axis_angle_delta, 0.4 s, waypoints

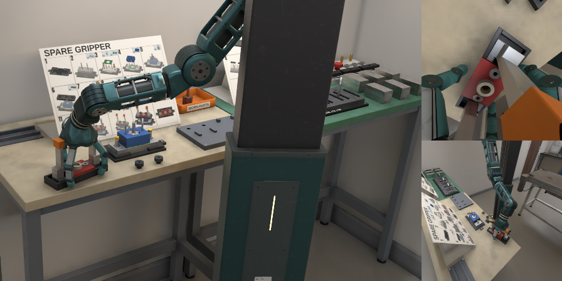R 37 488 18, 0 0 -100, -73 -68 0, 99, tips 0 -58 153, 50 29 152, -50 29 152. Base. Camera -1447 372 821, 90 -14 -42, -12 -99 8

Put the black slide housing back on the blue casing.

position: 0.0 0.0 0.0; rotation: 0.79 -0.60 0.08 0.1; gripper: 5.9; thumb: 0.0 2.4 0.0; index: -2.0 -1.1 0.0; middle: 1.9 -1.1 0.0
base: 0.0 0.0 0.0
